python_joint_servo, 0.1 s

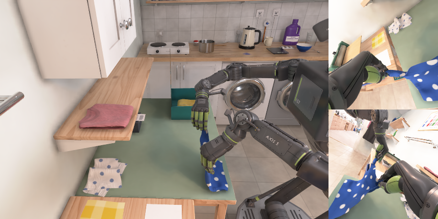R joints 76 33 -80 84 129 -40 -52, 523 27 1040, 1 51 -86, 18 85 50, 0, tips 15 40 124, 21 51 126, 4 48 125, -13 46 122, -28 49 109. L joints 82 56 -78 111 54 -81 66, 525 250 1026, -1 1 -100, -98 -18 1, 0, tips 15 -42 124, 22 -53 126, 5 -44 124, -12 -47 122, -28 -49 110. Torso joints 460. Base. Camera 648 851 1625, 6 -86 -51, -100 -5 -3
right.servo_j([1.326, 0.572, -1.390, 1.464, 2.249, -0.698, -0.907])
right.gripper.move(0.000)
right.move_thumb(0.015, 0.040, 0.124)
right.move_index(0.021, 0.051, 0.126)
right.move_middle(0.004, 0.048, 0.125)
right.move_ring(-0.013, 0.046, 0.122)
right.move_little(-0.028, 0.049, 0.109)
left.servo_j([1.423, 0.971, -1.363, 1.939, 0.936, -1.417, 1.148])
left.gripper.move(0.000)
left.move_thumb(0.015, -0.042, 0.124)
left.move_index(0.022, -0.053, 0.126)
left.move_middle(0.005, -0.044, 0.124)
left.move_ring(-0.012, -0.047, 0.122)
left.move_little(-0.028, -0.049, 0.110)
torso.move(0.460)
base.move(0.000, 0.000, 0.000)

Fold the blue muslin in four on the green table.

right.servo_j([1.361, 0.606, -1.410, 1.561, 2.218, -0.660, -0.821])
right.move_thumb(0.021, 0.079, 0.102)
right.move_index(0.019, 0.027, 0.114)
right.move_middle(0.005, 0.038, 0.119)
right.move_ring(-0.013, 0.047, 0.122)
right.move_little(-0.028, 0.050, 0.109)
left.servo_j([1.453, 0.982, -1.349, 2.000, 0.952, -1.519, 1.206])
left.move_thumb(0.020, -0.080, 0.102)
left.move_index(0.019, -0.028, 0.114)
left.move_middle(0.005, -0.036, 0.119)
left.move_little(-0.028, -0.050, 0.109)
